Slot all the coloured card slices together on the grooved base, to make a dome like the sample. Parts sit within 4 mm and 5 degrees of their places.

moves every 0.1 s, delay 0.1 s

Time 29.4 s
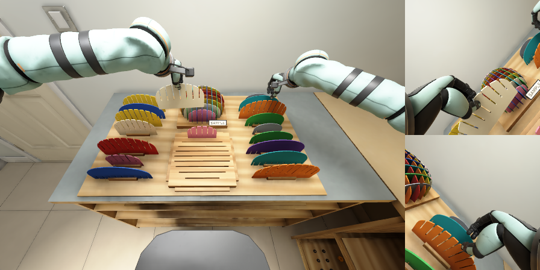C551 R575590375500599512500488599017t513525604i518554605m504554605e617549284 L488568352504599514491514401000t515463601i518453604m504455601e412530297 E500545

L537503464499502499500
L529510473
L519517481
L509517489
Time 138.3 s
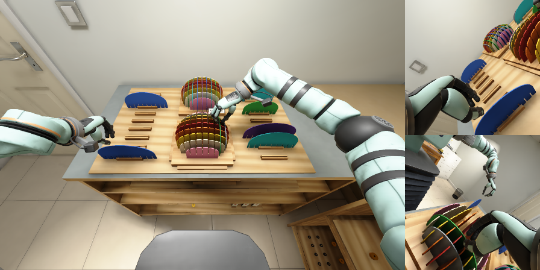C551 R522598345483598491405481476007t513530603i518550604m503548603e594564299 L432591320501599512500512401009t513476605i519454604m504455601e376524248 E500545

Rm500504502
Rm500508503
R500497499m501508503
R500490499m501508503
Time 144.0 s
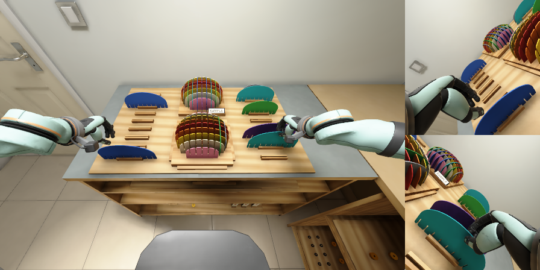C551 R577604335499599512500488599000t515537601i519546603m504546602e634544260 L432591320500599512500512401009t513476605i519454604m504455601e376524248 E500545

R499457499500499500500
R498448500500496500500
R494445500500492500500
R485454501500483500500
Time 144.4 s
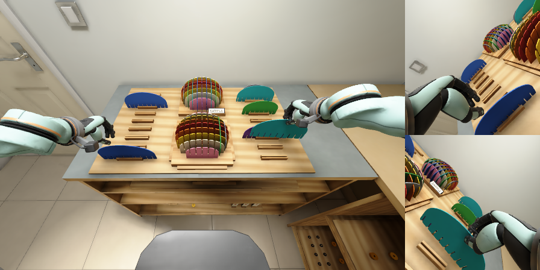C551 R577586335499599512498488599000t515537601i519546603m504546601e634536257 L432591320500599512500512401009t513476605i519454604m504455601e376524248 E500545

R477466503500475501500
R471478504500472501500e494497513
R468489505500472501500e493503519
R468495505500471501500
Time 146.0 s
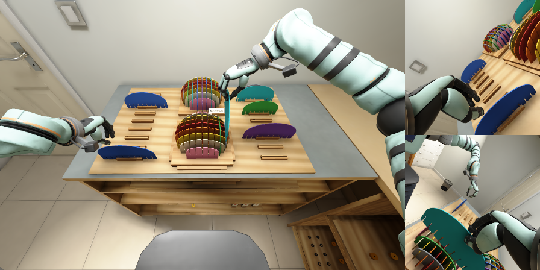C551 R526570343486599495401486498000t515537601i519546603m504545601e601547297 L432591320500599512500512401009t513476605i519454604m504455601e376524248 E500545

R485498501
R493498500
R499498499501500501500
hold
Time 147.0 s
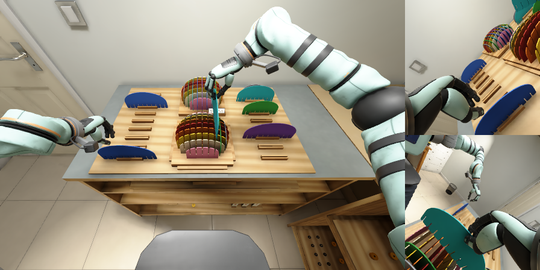C551 R516570344487599494402486488000t515537601i519546603m504545601e593547301 L432591319501599512500512401009t513476605i519454604m504455601e376524248 E500545

hold
hold
R502503499501501499500 L501508498i499493502m499492504
R502507499503503499500 L501518498
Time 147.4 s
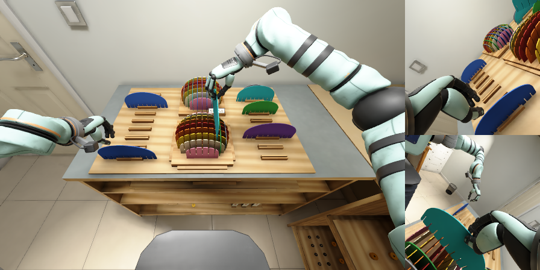C551 R516570344487599495402486488000t515537601i519546603m504545601e594547301 L432591320501599512500512401009t513476605i519453604m504454602e376524248 E500545

R501509499 L501523499i499494501
R501510499 L501524499500500501500
R501507499 L501518499
R501503499 L500510499
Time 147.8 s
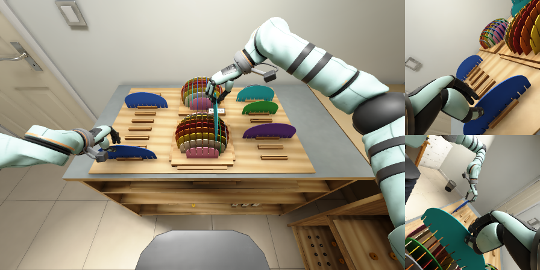C551 R516575344487599497401487490000t515537601i519546603m504545601e595550300 L432602319500599512500512401016t513476605i518446605m503447605e377526253 E500545

L500504499
hold
hold
hold
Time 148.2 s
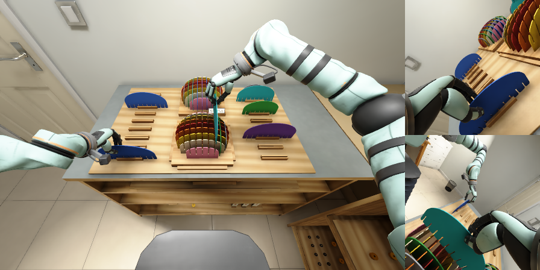C551 R516575344487599497401487490000t515537601i519546603m504545601e595550300 L432604319500599512500512401016t513476605i518446605m503447605e377528255 E500545

L501498499t500494500i500504500m500504500
Lt502486496i500508497m501508496
Lt502484495i500508497m501508496
Lt502485494i500508497m500508496
Lt502487495i499508497m500507496
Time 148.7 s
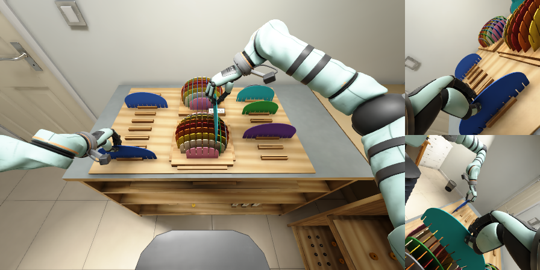C551 R516575344487599497401487490000t515537601i519546603m504545601e595550300 L432604319500599512500512401000t514465602i518453603m504453603e377528255 E500545

Lt502486493m500507496
Lt502485492m501507495
hold
Li500508497
hold
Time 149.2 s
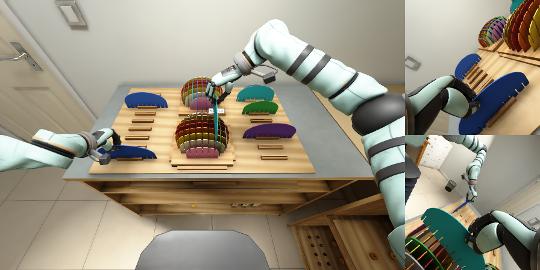C551 R516575344487599497401487490000t515537601i519546603m504545601e595550300 L432604319500599512500512401000t514463601i518454603m504454602e377528255 E500545

hold
R500501499
R500503499
R501506499
R501508499
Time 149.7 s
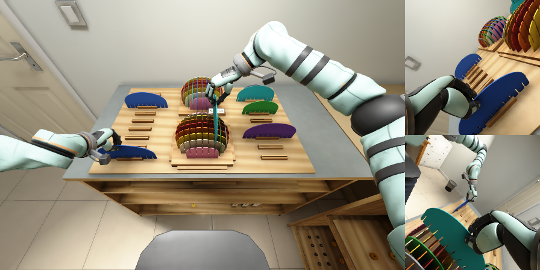C551 R516576344487599497401487490000t515537601i519546603m504545601e595551300 L432604319500599512500512401000t515463601i519454603m505454602e377528255 E500545

R501512499
R501516498
R500521498
R500524499
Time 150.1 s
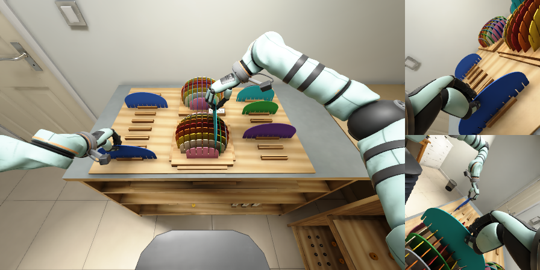C551 R516582344487599497401487490000t515537601i519546603m504545601e595554300 L432604319500599512500512401000t515463601i519454603m505454602e377528255 E500545

R501524499
R502522499
R501514499e499506499
R500507499
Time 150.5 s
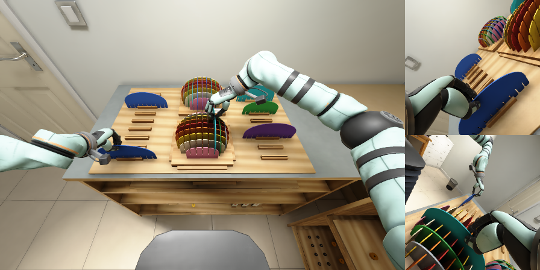C551 R516593344487599497401487490000t515537601i519546603m504545601e595561299 L432604319500599512500512401000t515463601i519454603m505454602e377528255 E500545

R500502498
hold
hold
hold
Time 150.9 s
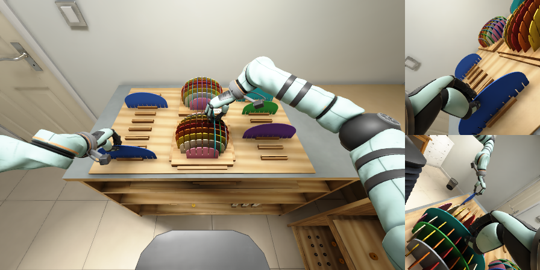C551 R516596344487599497401487490000t515537601i519546603m504545601e595562299 L432604319500599512500512401000t515463601i519454603m505454602e377528255 E500545

Rt498495501i500504500m500506501
Rt497492501i499504500m500505501
Rt497490502i499504500m500506501
R501499499t498493501i499505500m500505501
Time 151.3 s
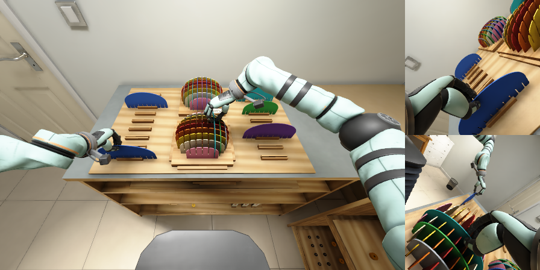C551 R516596344487599497401487490006t513532602i519550603m504550602e595561299 L432604319500599512500512401000t515463601i519454603m505454602e377528255 E500545

Rt499498501i500501501m500502502
Ri499497500m499498501
Rt500501501m499497501
Ri499497500m499499501
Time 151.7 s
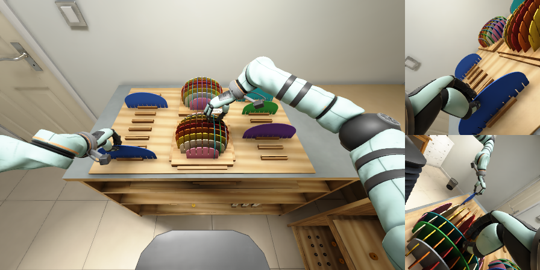C551 R516596344487599497401487490011t512528603i518550603m504552604e595562299 L432604319500599512500512401000t515463601i519454603m505454602e377528255 E500545

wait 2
Ri500501501
hold
R501497499 L501497499
R501488499i500501501 L501489499
R502478499500501500500 L500478499
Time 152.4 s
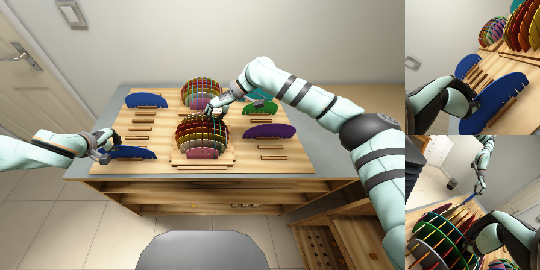C551 R516596344487599497401487490010t512528604i517550604m503551605e595561299 L432604319500599512500512401000t515463601i519454603m505454602e377528255 E500545

R509469498500507500500i500501501 L500466499
R518466498500514500500 L501455499
R529478498500522500500 L504446499500503500500
R537494499500528500500 L509443501500509500500
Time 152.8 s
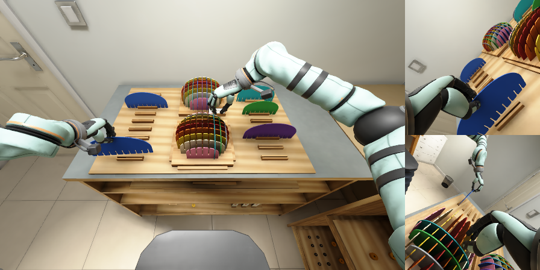C551 R520584344487599499401487501011t512528604i517551605m503551605e601555297 L432590319500599512500512401000t515463601i519454604m505455601e376524248 E500545

R538502499500530500500 L523451506500517499500
R535504500500530500500 L536464511500525499500
R533505500500529500500 L542480514500528499500e512486528
R532505500500529500500 L543492514500529499500e514488533
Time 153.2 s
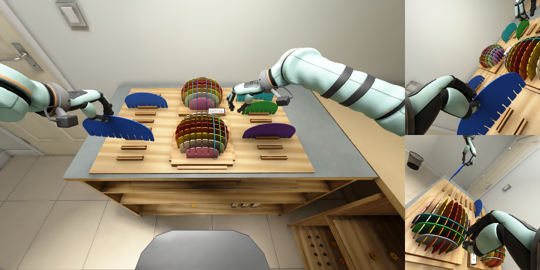C551 R535584345488599505411487544011t512528604i517551605m503551605e616550286 L441570323503599511476512404000t515463601i519454604m505455601e377520248 E500545

R531503499500530499500 L542497513500529499500e515492535
R531503498500530499500 L541499512499529499500
R531503499500530500500 L540500511499529499500
R533504499500530500500 L540500511500529498500
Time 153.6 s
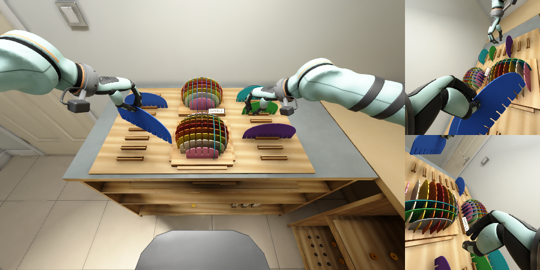C551 R549586345492599509439488578011t512528604i517551605m503551605e625545276 L460568328508599507437511423000t515463601i519454604m505455601e384516262 E500545

R535504500500530499500 L540500512500530498500
R536504500500530499500 L540499513500530498500
R536505499500526500500 L542499513500529498500
R535504499500521500500 L543499513500529499500
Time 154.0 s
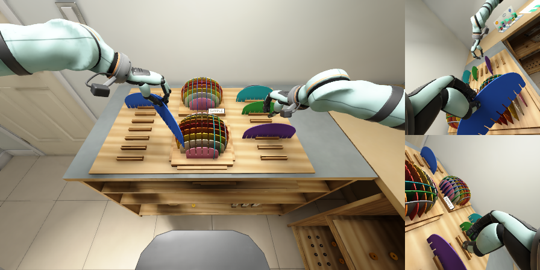C551 R565588345497599512479488597011t512528604i517551605m503551605e629543270 L477568334512599502410512458000t515463601i519454604m505455601e394520280 E500545

R527502499500513499500 L546499513500528499500
R518502499 L547498513500525499500e550529539
R509500499 L542498512500519499500e549531532
L534499510501513499500e542525522
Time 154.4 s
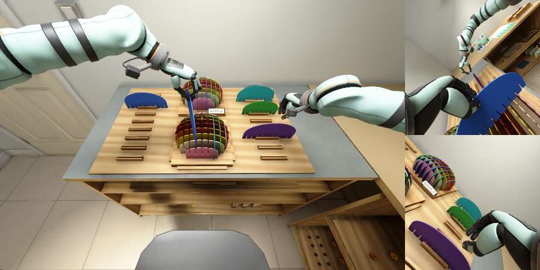C551 R577591345500599512500488599011t512528604i517551605m503551605e631541265 L497567340513599495401513499000t515463601i519454604m505455601e413530298 E500545

L524499507501506499500e532517514
L515498504e519512507
R498498498 L506498500e510507504
hold
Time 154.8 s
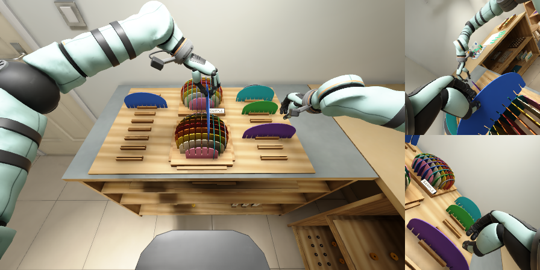C552 R578590345500599512500488599011t512528604i517551605m503551605e631541264 L509567343513599493402514511000t515463601i519454604m505455601e426538304 E500545

hold
hold
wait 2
R498498499 L498498499
R497498499 L497498499
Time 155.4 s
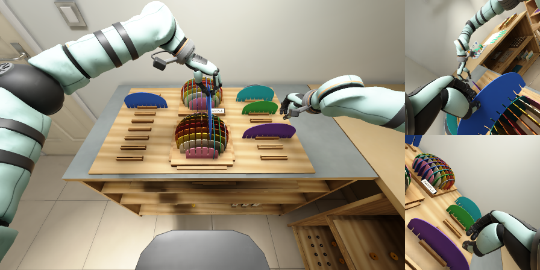C551 R578591345500599512500488599011t512528604i517551605m503551605e631541264 L510567344513599494402514510000t515463601i519454604m505455601e427538304 E500545

hold
hold
R499498499
hold
R499502499t501497501i500503500m500502501 L499501498499501500500
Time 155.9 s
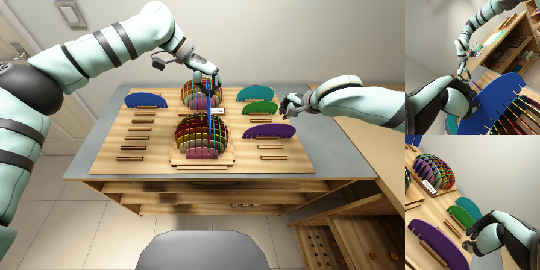C551 R577590345500599512499488599011t512528604i517551605m503551605e631541264 L509567344513599494402514510000t515463601i519454604m505455601e427538304 E500545

R499512499 L498505499498502499500
R499520498500500501500 L498508499498502499500e504514502
R499524498t500499500 L498511499e503516502
R499522499 L498510499e501512501
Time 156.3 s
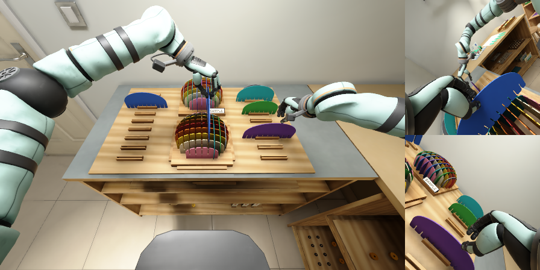C551 R577596345500599512500488599015t513526605i517554605m503553606e631544265 L509570344514599491402515512000t515463601i519454604m505455601e427541305 E500545

R499515499 L499506499
R499507498
R499502498 L499499498
hold
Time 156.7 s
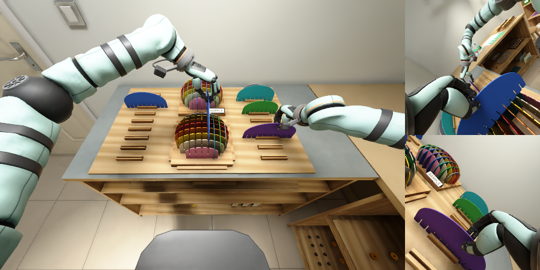C552 R577603345499599512500488599016t513525605i517554605m503553606e631547265 L509573344514599491402515512000t515463601i519454604m505455601e427544305 E500545

hold
hold
Rt501510498i501494499m500492497
Rt502516495i501492498
Rt502516494i500492497m501492496
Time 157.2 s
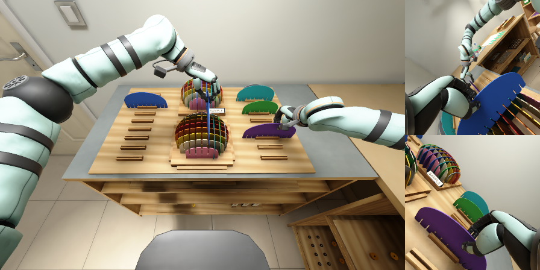C552 R577604345499599512500488599012t513527604i518553605m503551605e631548265 L509573344514599491402515512000t515463601i519454604m505455601e427544305 E500545

Rt503514495i499492497m501492496
Rt503514493i499492497
Rt502515492i500492497m501492496
hold
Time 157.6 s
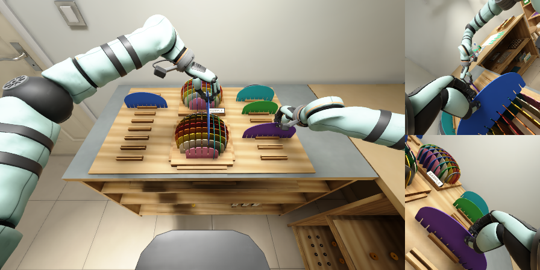C552 R577604345499599512499488599000t515537602i518546604m504546603e631548265 L509573344514599491402515512000t515463601i519454604m505455601e427544305 E500545

hold
Ri499492496
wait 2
L498500499500500499500
L498502499
